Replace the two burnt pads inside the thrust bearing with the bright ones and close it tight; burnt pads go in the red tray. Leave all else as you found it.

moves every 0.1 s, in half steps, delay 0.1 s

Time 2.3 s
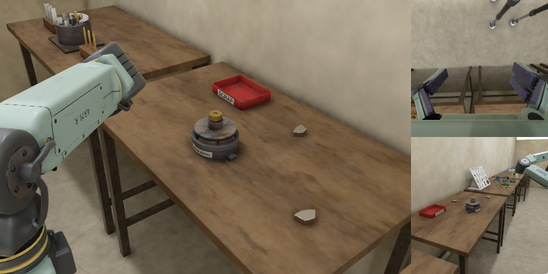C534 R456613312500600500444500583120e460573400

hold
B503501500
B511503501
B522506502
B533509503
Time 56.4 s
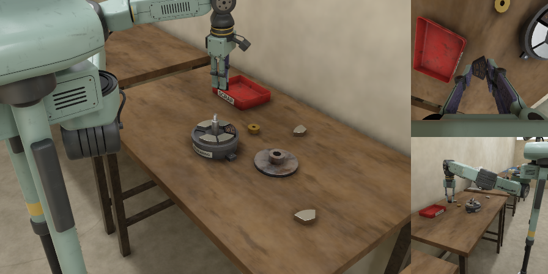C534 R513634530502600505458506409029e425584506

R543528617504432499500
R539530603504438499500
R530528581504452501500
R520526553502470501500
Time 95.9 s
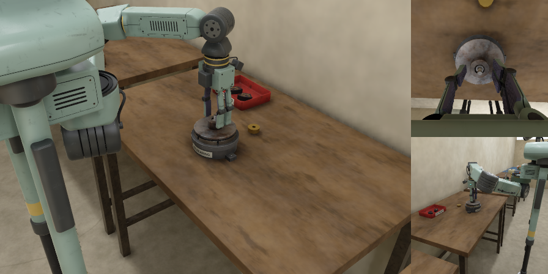C534 R506636481500600500563500422054e420587505

R526458517501472502497
R547478532500450500500
R565494543500430500500
R581506553500416500500e568484505
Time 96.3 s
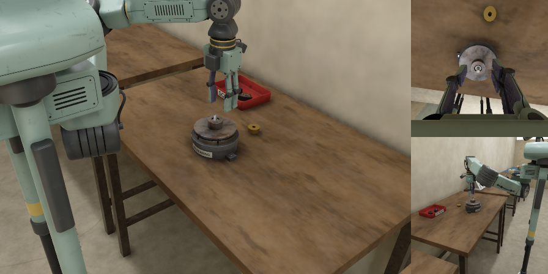C534 R512627485500600500578500437051e424579504

R586518556500410500500e577510513
R578532552499418498500e569518513
R561540542502434499500e550510506
R545552531502450499500
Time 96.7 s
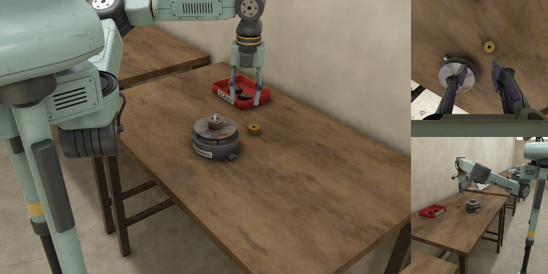C534 R528630496499600499600501492051e439579505

R531562520501468498500
R516568512501484498500
R505566503
R500554500
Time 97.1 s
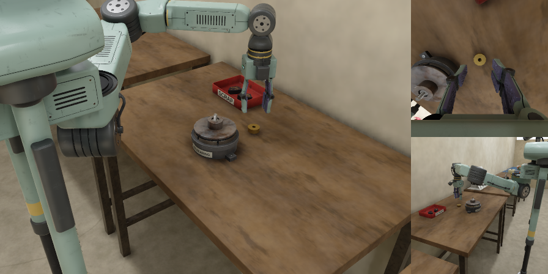C534 R535642501500600499598500519051e445583507

R499536498
hold
R500504500
hold
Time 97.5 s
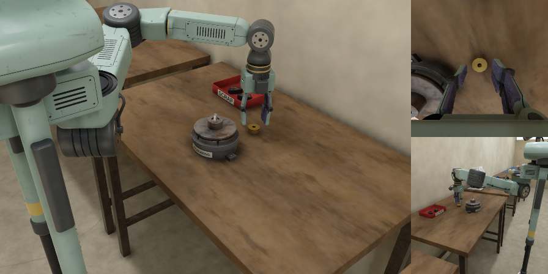C534 R535651500500600500598500519051e445586508

hold
R500508500
R500518500
R501524502
R501528502
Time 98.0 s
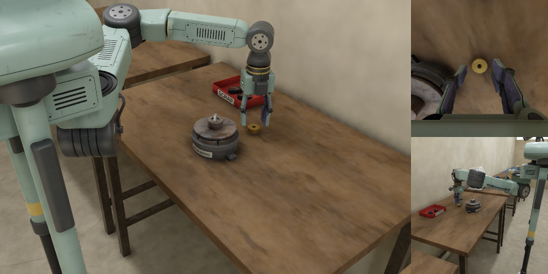C534 R535652501500600500598500519051e445587508

R500526500
R500520500
R500510500
hold
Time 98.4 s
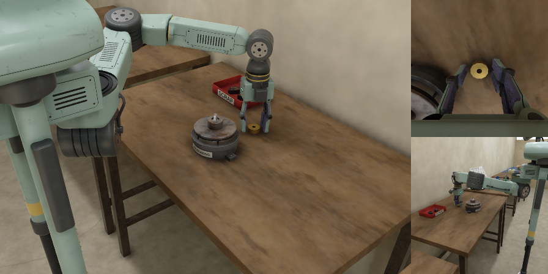C534 R535657501500600500598500519051e445589509

hold
R500500500500500500460
R500500500500500500460
R500500500500500500460
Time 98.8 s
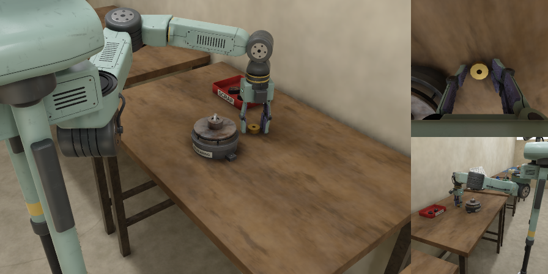C534 R535658501500600500598500519049e446589509

R500500500500500500460
R500500500500500500462
hold
hold
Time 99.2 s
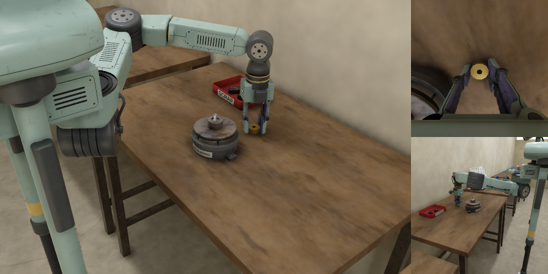C534 R535658501500600500598500519034e446589509

hold
hold
hold
R500488500
R500474500
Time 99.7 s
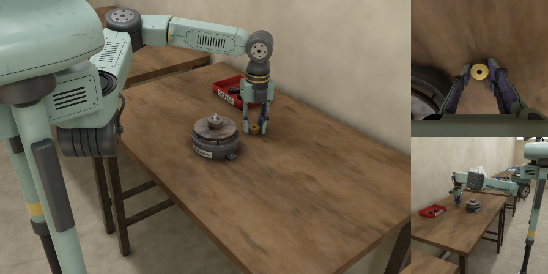C534 R535658501500600500598500519034e446589509

R500450500
R500430500
R498416501
R495410497500496500500
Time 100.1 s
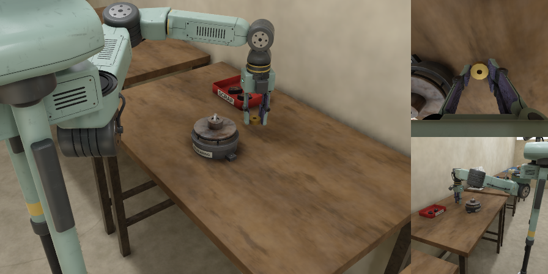C534 R535648501500600500598500519034e445585507

R479414485500486500500e486482494
R460428472500472500500e470494498
R436446459500454500500e445482491
R417460445499442502500e426468482
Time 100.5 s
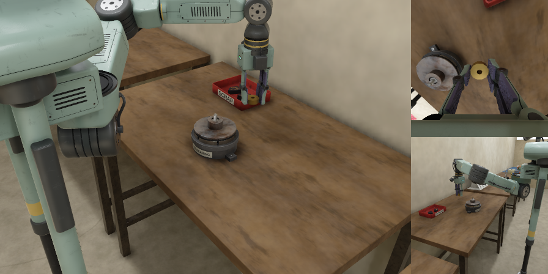C534 R531631498501600500596499529034e441580506

R409476439499438502500e423490487
R416490442498440501500e425498487
R431508452498450501500e437496485
R445518462498462501500
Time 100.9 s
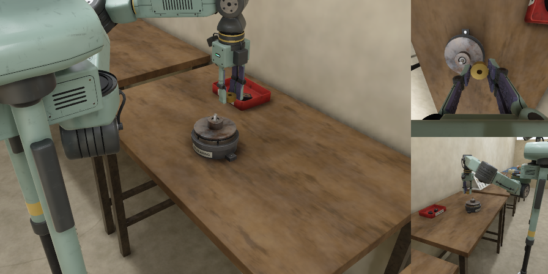C534 R514625486501600501576499566034e425576503

R471524479496478501500
R488526493
R498516499
hold
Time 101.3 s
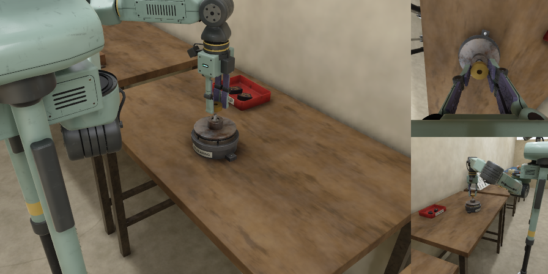C534 R506629481500600500562500579034e418576501

R500500500
hold
hold
R500504500
R500510500
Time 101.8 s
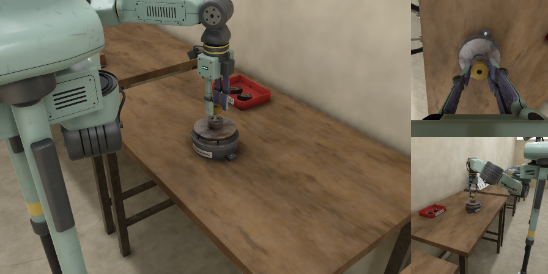C534 R506630481500600500562500578034e418576501

R500514500
R500514500
R500512500
R500510500502500499500
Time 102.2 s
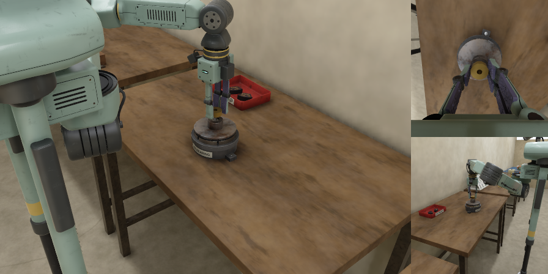C534 R506633481500600500562500578034e418577501

R500506500
R500502500
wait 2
R500502500500518500500
R500502500500538500500
